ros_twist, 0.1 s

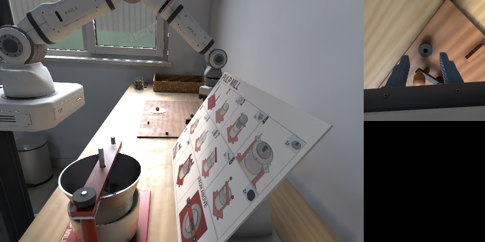R 710 59 926, -1 1 -100, -70 -71 0, 48. Base. Camera 541 -743 1202, 7 93 -36, 100 -5 6

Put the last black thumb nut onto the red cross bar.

twist: {linear: {x: -0.002, y: -0.003, z: -0.036}, angular: {x: 0.00, y: 0.00, z: 0.00}}
gripper: {position: 0.048}
cmd_vel: {linear: {x: 0.000, y: 0.000}, angular: {z: 0.00}}
